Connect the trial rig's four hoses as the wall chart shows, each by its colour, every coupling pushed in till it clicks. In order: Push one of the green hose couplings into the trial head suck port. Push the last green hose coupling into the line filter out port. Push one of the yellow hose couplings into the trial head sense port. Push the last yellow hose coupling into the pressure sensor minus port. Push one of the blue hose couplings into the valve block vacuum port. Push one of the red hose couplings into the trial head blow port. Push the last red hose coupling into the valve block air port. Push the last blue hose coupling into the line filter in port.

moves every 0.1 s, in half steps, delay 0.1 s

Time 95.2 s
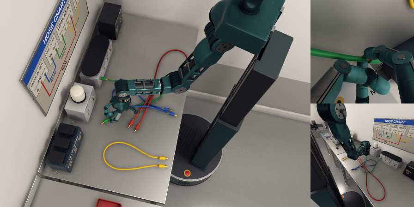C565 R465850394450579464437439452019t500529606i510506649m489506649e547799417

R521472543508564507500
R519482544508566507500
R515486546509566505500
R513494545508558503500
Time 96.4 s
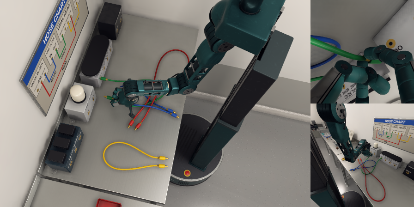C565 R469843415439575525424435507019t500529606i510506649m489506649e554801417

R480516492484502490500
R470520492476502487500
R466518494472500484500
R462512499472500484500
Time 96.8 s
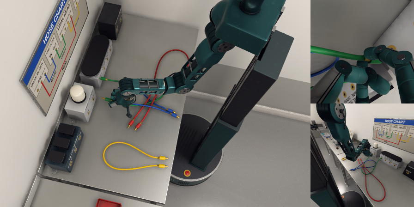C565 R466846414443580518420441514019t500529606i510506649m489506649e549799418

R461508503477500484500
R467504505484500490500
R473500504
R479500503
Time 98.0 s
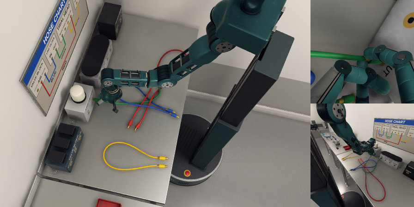C565 R453849414453588504415453523019t500529606i510506649m489506649e531791420

hold
R484498503
R476500505
R470498508
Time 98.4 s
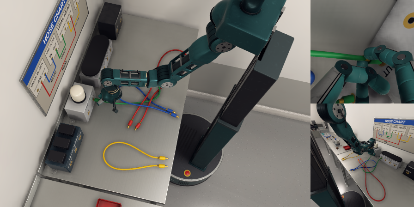C565 R453849414453588504414453522019t500529606i510506649m489506649e530791420

R464498508t500500498
R462498509t500500499
R461498508
R468500507t500500501
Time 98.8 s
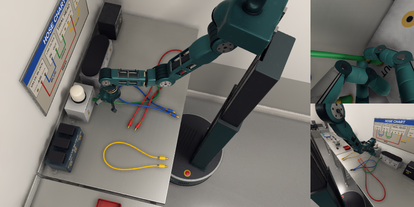C565 R451849415454589504414454522019t500529604i510506648m490506648e527789420

Rt500500502
R478500504
R487498502
R496500502
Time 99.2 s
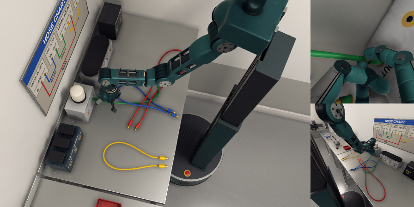C565 R451849415454588504414454522019t500529606i510506648m490506648e528789420

R504500500
R508500498
R508500498t500500498
R508500498
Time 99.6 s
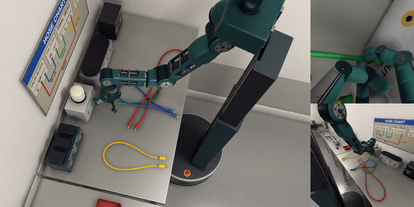C565 R452848415452588504415452523019t500529607i510506649m489506649e530791420

Rt500500499
Rt500500501
hold
Ri500500497m500500497
Rt500500501i508505499m492505499
Ri508505499m492505499
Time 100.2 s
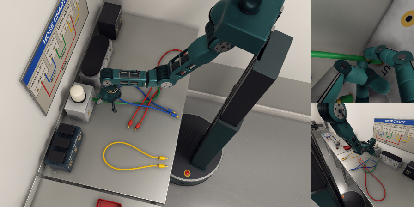C565 R452848415452588504415452523020t500529606i511506649m489506649e531791420

Rt500500498i508505498m492505498
Ri506504502m494504502
Ri502501504m498501504
Ri498499503m502499503
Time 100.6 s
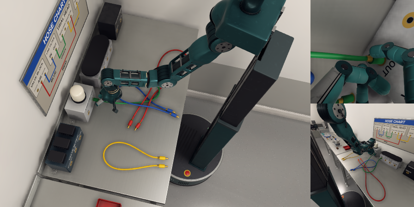C565 R453848414452588504415453523033t500529605i519511647m480511647e531791420

Rt500500501i498499503m502499503
Rm502499502
Rt500500502
hold
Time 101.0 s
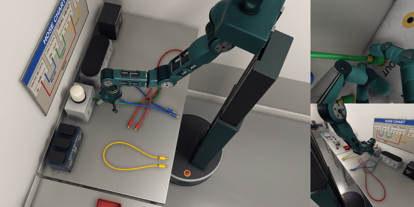C565 R453848414452588504415453523033t500530605i519511652m480511652e531791420

hold
R507476497499498512500
R520454490500492522500
R541456476501476526500
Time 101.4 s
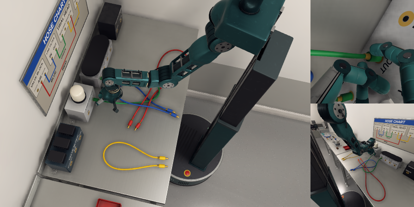C565 R453845414448585503417449522032t500530606i519511652m481511653e533792420

R559468461504458522500
R565482451507444519500
R561490451510438515500
R555496453511436510500
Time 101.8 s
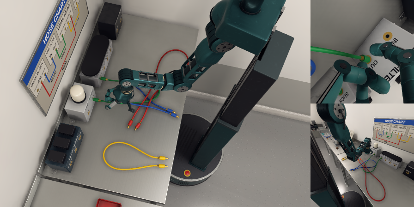C565 R465839406437577487423436495032t500529606i519511652m481511653e549799420

R550496456512436507500
R544498459512436506500
R543498461512434506500
R542498462512434506500
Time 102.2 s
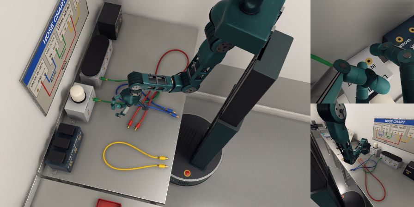C565 R475838396444575465438434457032t500530606i519511652m481511653e558802420

R539500461511434504500
R535500461511436504500
R535500461511436504500
R535500461510434502500
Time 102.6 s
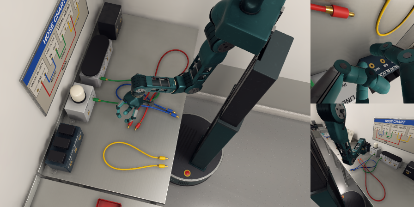C565 R484838388462577449468437429032t500529606i519511652m481511653e561802419

R535500461510434502500
R533500462508434503500
R532500460507434501500
R533500458506434499500
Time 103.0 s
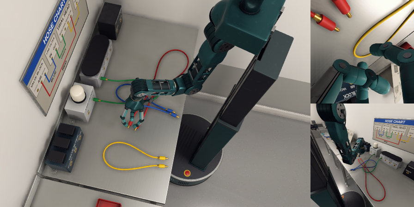C565 R492838380487580442506442419032t500530606i519511652m481511653e561802418

R534502455506434499500
R534504455506434499500
R533504453506434499500
R536504451505436497500
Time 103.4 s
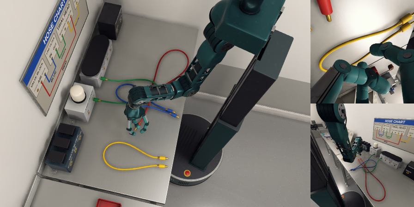C565 R500839371515583446543446428032t500530606i519511652m481511653e557801415

R537504449505436496500
R541506447505434496500
R542508444505434496500
R546512440505436493500
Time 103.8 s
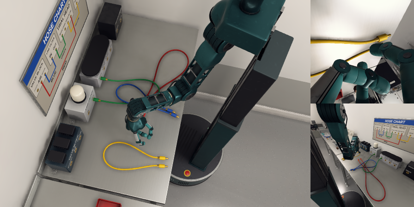C565 R509840360539584463571447453032t500529606i519511652m481511653e553799409

R549516436505438491500
R548520439505444491500
R544522448505454491500
R531524463504468494500
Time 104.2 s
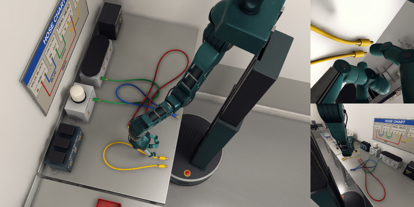C565 R519844349555582487581443484032t500530606i519511652m481511653e550796399

R519524475503478496500
R510516489
hold
hold
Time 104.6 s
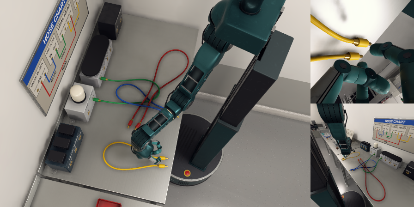C565 R523848344559581496581441494032t500529606i519511652m481511653e548794394

hold
hold
R500514500499500498500
R499526498
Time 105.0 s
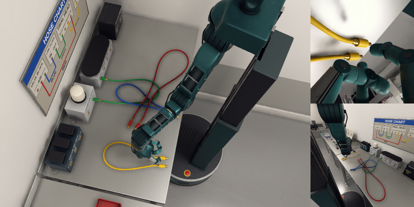C565 R523848344558581496581441494032t500530606i519511652m481511653e549794394

R499536498
R501538497
R502534499
R500526500
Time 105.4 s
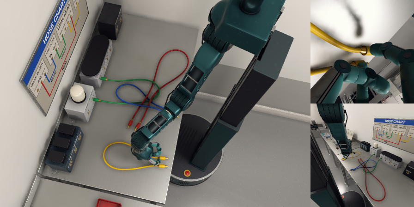C565 R523855344559580496580440494032t500529606i519511652m481511653e548794393

R500518500
R500512500
hold
hold
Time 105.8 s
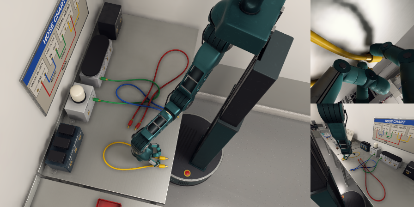C565 R523859344559580496580441494032t500530606i519511652m481511653e548794393

hold
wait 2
Ri488493498m513493497
Ri482490490m518490490
Ri482490490m518490490
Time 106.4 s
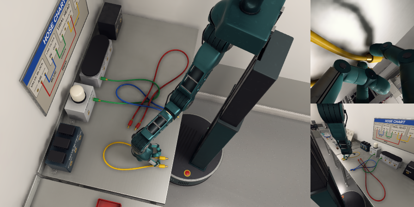C565 R523859344559581496580441494030t500530606i517510652m483510652e548794393

Ri483490488m517490488
Ri483490488m517490488
hold
hold
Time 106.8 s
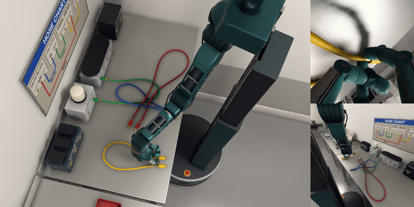C565 R523859344559581496580441494019t500529606i510506649m489506649e548794393

hold
Rt500500499
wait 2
R495476509498502501500
R489450523498506501500
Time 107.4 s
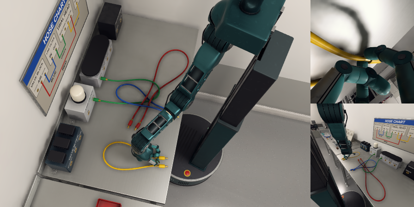C565 R523859344559581496580441494019t500529605i510506649m489506649e548794393

R480438554497522499500
R469442584496538497500
R464448609495552498500
R464456618493562499500
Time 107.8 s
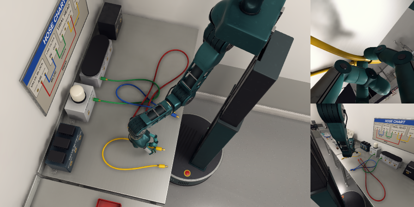C565 R518846356557580482578441480019t500529605i510506649m489506649e550797401

R469464615493566499500
R474472608494566501500
R477476600495566503500
R480480596495568503500
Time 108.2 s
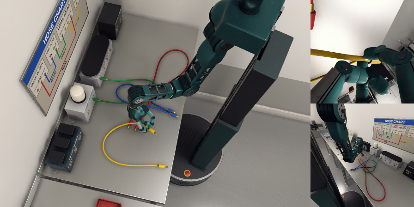C565 R511839378541579454562439450019t500529605i510506649m489506649e557801415

R481484594495568503500
R484488590495566504500
R485490587496566506500
R488490586496568506500
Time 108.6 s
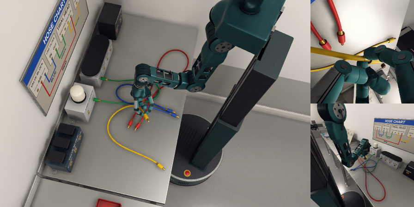C565 R506836397512577438534438429019t500529605i510506649m489506649e566803422

R489492583499568507500
R487494579499566507500
R487494579501566506500
R489496579501566506500
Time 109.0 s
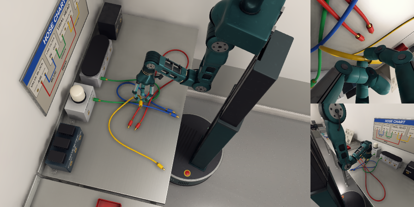C565 R502834414477576439501437422019t500529606i510506649m489506649e575804423

R488498577502566508500
R488500577502566508500
R486500578503568507500
R486502578504568505500
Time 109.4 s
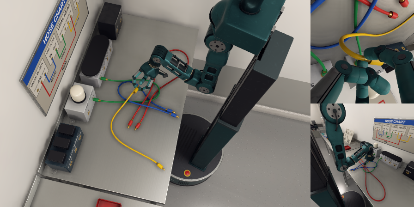C565 R499833431448574457468437429019t500529605i510506648m489506649e580803421

R483504579504566505500
R479506581505566506500
R476508585507566505500
R476512587508568503500
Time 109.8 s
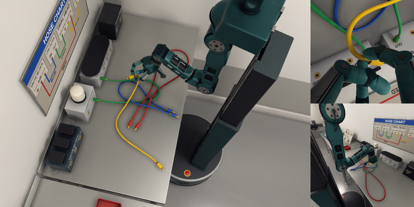C565 R494834448432572489441437450019t500529605i510506648m489506649e581803420

R470518594508568503500
R463522598508566503500
R459528591507556501500
R458530574504544500500
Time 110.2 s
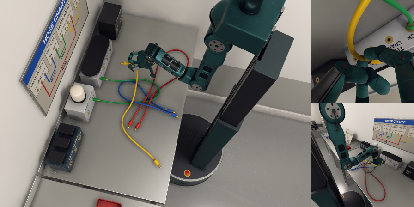C565 R487838469433570525425437478019t500529605i510506648m489506649e572804424

R462528550504530500500
R468520526503520501500
R482512509
hold
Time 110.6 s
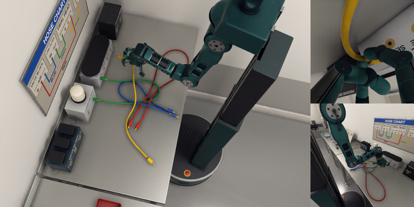C565 R480844478440569540423437493019t500529605i510506648m489506649e562802428

R500500500500500500500
hold
hold
hold
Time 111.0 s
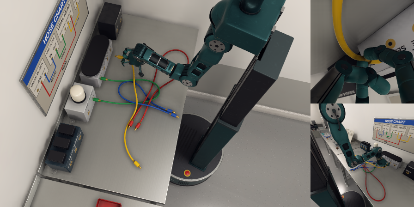C565 R480844478440569540423437493019t500529606i510506648m489506649e561802429

hold
hold
hold
hold
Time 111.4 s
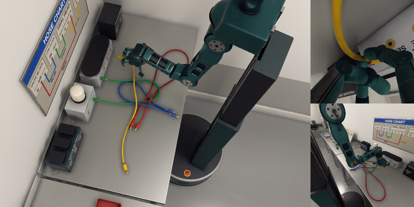C565 R479844478440569540423437493019t500529605i510506648m489506649e561802429

hold
hold
R496504495494502496500
R490510494487504495500
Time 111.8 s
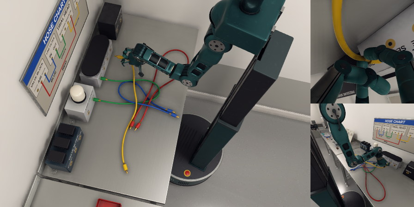C565 R480844478440570540422437493019t500529605i510506648m489506649e561802429

R486512494480506492500
R484510494476506492500
R482510495473506491500
R483510497472504489500
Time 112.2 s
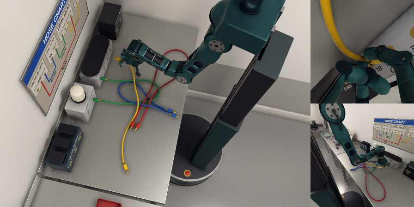C565 R477847477446578531419441505019t500529605i510506648m489506649e554800432

R479508499475504490500
R478506500479502493500
R479504501487502495500
R479502503
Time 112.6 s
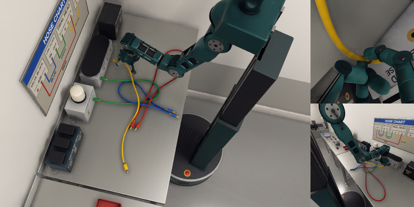C565 R473849476452585519416449516019t500529605i510506648m489506649e545797438

R481500502
R482498504
R484500503
R484500503
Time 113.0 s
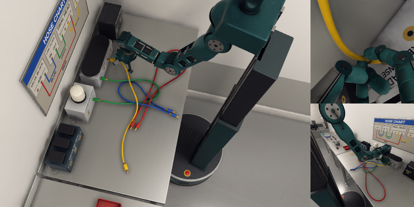C565 R469849477452586518416449517019t500529606i510506648m489506649e541794440

R484500503
R482498504
hold
hold
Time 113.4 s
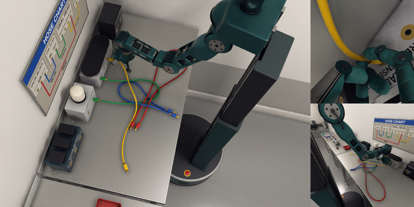C565 R467849477452586518415449517019t500529605i510506648m489506649e538793441

hold
Rt500500501
R490498503
R482498504
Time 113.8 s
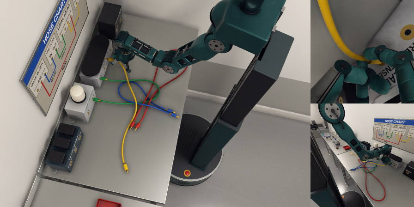C565 R467849477453586518415450517019t500530606i510506648m489506649e538793441

R474498506
R470498508t500500498
R464498508
R462498509
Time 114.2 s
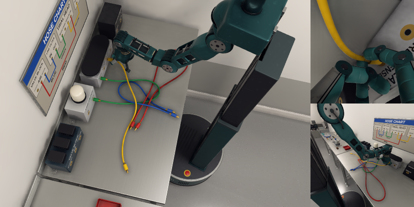C565 R466849477453587518415451518019t500529605i510506648m489506649e536792441

R461498510
hold
R469498509
R478498506
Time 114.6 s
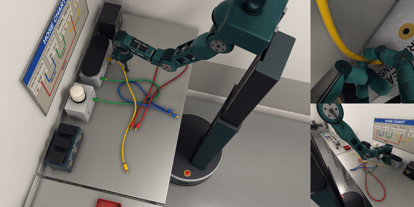C565 R465849477454587518415451518019t500529604i510506647m489506648e535791442

R488498503
R496498500
R504498498
R506500499
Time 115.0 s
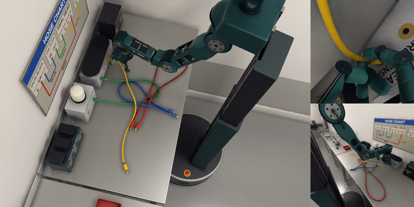C565 R465849477452586518415450517019t500529605i510506648m489506649e537792441

R508500498
hold
hold
Rt500500501i500500497m501500497
Ri508505498m492505498
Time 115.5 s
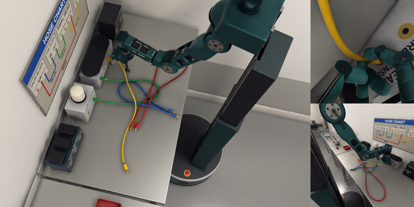C565 R465849477452586518416449517019t500529604i510506648m489506649e538793441

Rt500500502i508505499
Ri508505498m492505498
Ri507504503m493504503
Ri503502504m498501504
